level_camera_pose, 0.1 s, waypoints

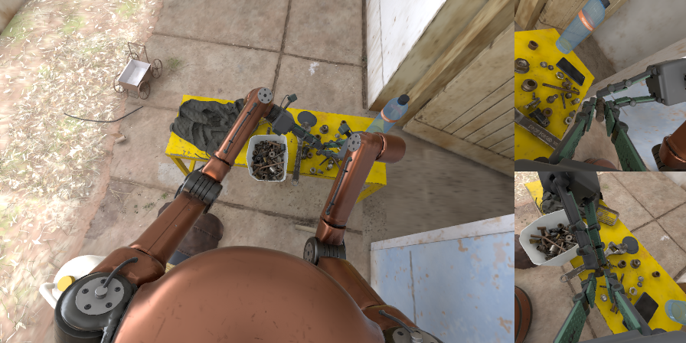R 258 808 403, -31 85 42, 48 -24 84, 20. L 215 802 426, 83 43 -36, -1 -63 -78, 21. Camera 1421, 0 93 36, 100 0 0
R564702351469585542548476584020 L554701357583543464499437422021

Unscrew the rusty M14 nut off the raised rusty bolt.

R564702351469585542548476584000 L554701356583543464499437422031
